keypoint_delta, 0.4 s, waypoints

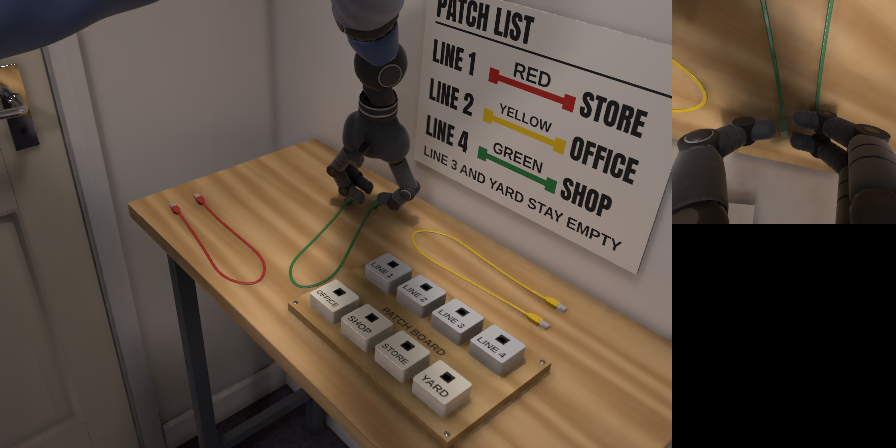R 67 583 956, 0 98 19, -86 -9 50, 16, tips 0 -20 158, 15 19 160, -15 19 160. Base. Camera 605, 0 55 83, 100 -1 0

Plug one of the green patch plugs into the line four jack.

R503503506503500498495499503t500500500i500500500m500500499 B500500500
